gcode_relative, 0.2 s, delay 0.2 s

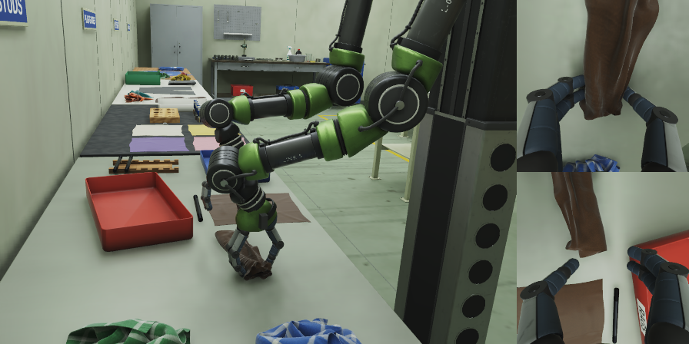R 450 -128 902, 22 23 -95, 97 8 24, 69, tips 0 -44 145, 12 43 147, -12 43 147. L 412 67 838, 0 0 -100, -98 -19 0, 47, tips 0 33 146, 12 -31 147, -12 -31 147. Base. Camera 609 937 1316, -21 -93 -29, -98 21 4

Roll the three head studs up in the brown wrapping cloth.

T1 G91 G1 X0.0 Y0.0 Z0.0 A0.0 B0.0 C0.0 S69.7
T2 G91 G1 X0.1 Y0.9 Z4.6 A0.0 B0.0 C0.0 S33.9
T2 M100 (thumb) 0.0 0.9 0.2
T2 M100 (index) 0.0 2.8 0.1
T2 M100 (middle) 0.0 1.6 0.0
